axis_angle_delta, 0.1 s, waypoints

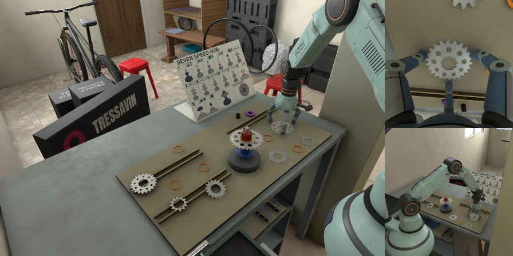R 466 -280 850, 0 0 -100, 38 93 0, 92, tips 0 -54 146, 46 27 147, -47 27 147. Base. Camera -4 570 1490, 65 -50 -58, -63 -77 -4

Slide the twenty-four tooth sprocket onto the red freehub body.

position: 0.0 0.0 -0.4; rotation: 0.63 -0.41 0.66 0.7; thumb: 0.0 0.0 0.0; index: 0.0 0.0 0.0; middle: 0.0 0.0 0.0
base: 0.0 0.0 0.0
